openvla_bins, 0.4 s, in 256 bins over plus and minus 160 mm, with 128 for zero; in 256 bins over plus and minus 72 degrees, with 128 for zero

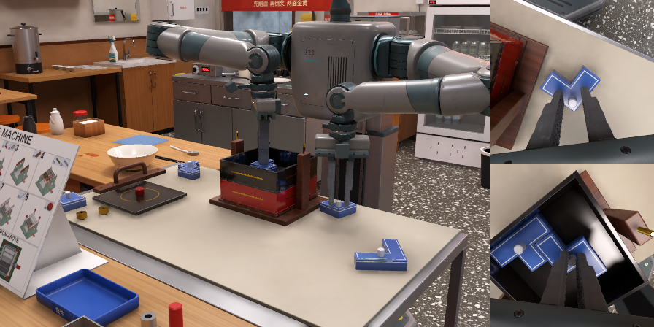R 48 -13 1384, 1 96 29, -10 -29 95, 13. L 236 92 1319, 1 96 29, 99 4 -14, 27. Base. Camera 517, -1 -96 -29

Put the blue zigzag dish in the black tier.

128 129 128 128 128 128 0 128 128 128 128 128 128 53 128 128 128
